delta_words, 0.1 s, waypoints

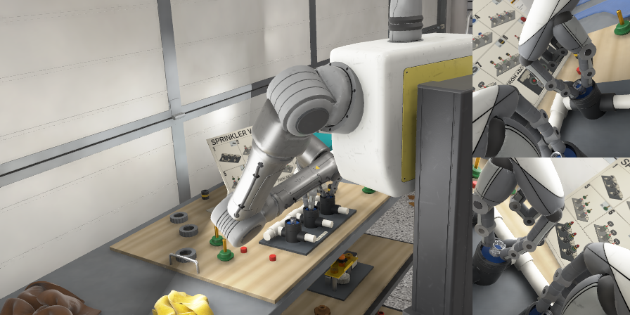R 244 648 1613, 0 100 0, -98 0 21, 9, tips 16 35 134, 26 59 135, 7 62 135, -11 47 60. L 179 648 1526, 0 100 0, 11 0 -99, 10, tips 16 -35 134, 26 -61 135, 7 -60 135, -11 -47 60. Base. Camera 741, -2 30 95, 100 7 0

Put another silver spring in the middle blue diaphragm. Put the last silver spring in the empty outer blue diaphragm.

R right 0 cw 1 close 9t498508497i498496498m500496498r500500500 L right 1 tipaway 0 close 10t500492498i499504498m500504498r500500500 B500500499
